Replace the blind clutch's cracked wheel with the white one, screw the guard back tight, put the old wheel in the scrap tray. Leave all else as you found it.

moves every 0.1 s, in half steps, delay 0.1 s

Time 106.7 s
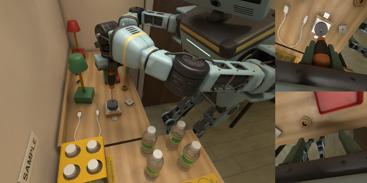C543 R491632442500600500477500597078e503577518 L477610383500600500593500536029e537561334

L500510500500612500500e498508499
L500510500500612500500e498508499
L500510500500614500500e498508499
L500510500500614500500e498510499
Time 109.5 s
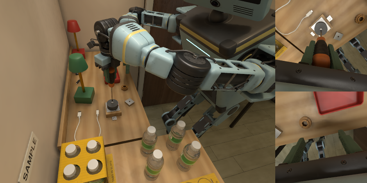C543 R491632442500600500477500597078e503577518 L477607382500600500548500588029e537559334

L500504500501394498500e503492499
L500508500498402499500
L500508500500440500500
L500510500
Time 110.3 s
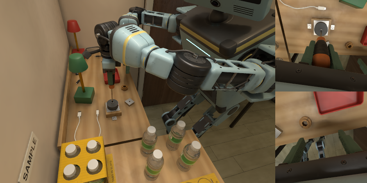C543 R491632442500600500477500597078e503577518 L477610382500600500504500600029e537560334

L500510500500596500500e498506499
L500510500500610500500e498506499
L500510500500616500500e498508499
L500510500500618500500e498510499
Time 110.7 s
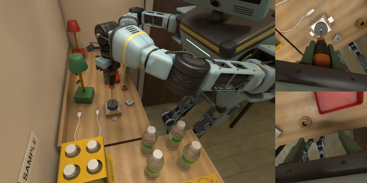C543 R491632442500600500477500597078e502577518 L477610382500600500565500576029e537560334

L500510500500618500500e498510499
L500510500500618500500e498510499
L500510500500620500500e498508499
L500510500500620500500e498508499
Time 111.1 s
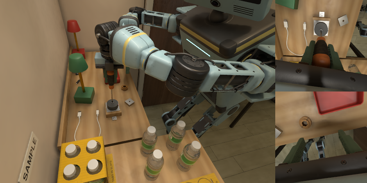C543 R491632442500600500477500597078e503577518 L477610383500600500600500497029e537561334

L500510500500618500500e498510499
L500510500500618500500e498510499
L499510497500620500500e498506499
L499510497500612500500e499508497
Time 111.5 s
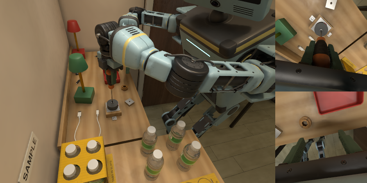C543 R491632442500600500477500597078e502577518 L477610383500600500561500421029e536562334

L498510499500570500500e502508496
L500510500500528500500
hold
hold
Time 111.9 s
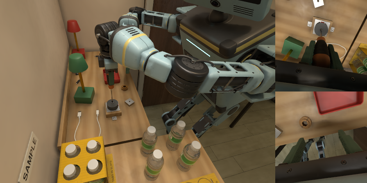C543 R491632442500600500477500597078e503577518 L477610382500600500525500403029e536563334

L500510500500534500500
L500510500500558500500
L498510499500544500500
L500510500501520498500
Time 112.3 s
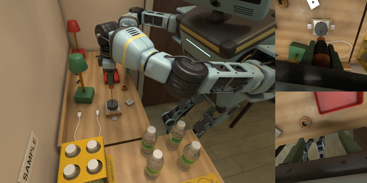C543 R491632442500600500477500597078e503577518 L477610382500600500502500400029e536563334

L500510500
L500510500500508500500
hold
hold
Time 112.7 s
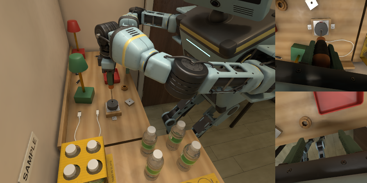C543 R491632442500600500477500597078e503577518 L477610382500600500499500400029e536563334

L500506500500500500500
L500500500500492500500
L501490503503488499500
R498498499498502499497 L504478506505486503500
R498488495495514493500 L514476522514482509500e511486472
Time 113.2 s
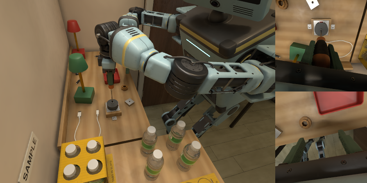C543 R491632442500600500477500597078e502577518 L477609382500600501504501400029e536563334

R497476488487528485495 L525484541523474516500e515498454
R494460475479544474500 L534498559534466521500
R490446466475560464494 L543510572545460526500
R488436461475566455500 L548516576552458525500
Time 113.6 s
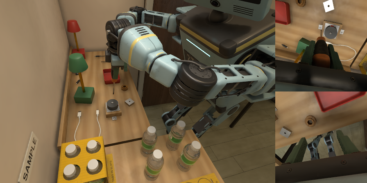C543 R490625438513598486504513599065e503576520 L483606393484597520526524406029e541566321

R490434457476566448500 L548518576554460522500
R491436454480564444500e494496490 L544518570554464517500
R493442450486560442500e494498490 L539518563549470513500
R498456454490550446500e493504488 L528512543534480508500
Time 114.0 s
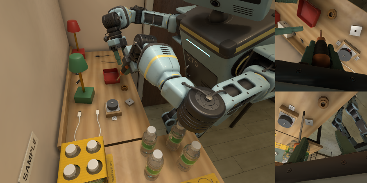C543 R488613429534586462552516584064e503576519 L492610407462581545541558430029e545576313

R503474461494536457497 L516506523521490503500
R503490479496518476500 L506504510
R501496494497506492500 L501500503502498501500
R500500500
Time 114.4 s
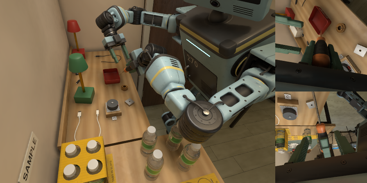C543 R488606421546571447576500565061e502577517 L497611414454570555545571446029e547584311

L500500500500500500500
hold
hold
R506508496
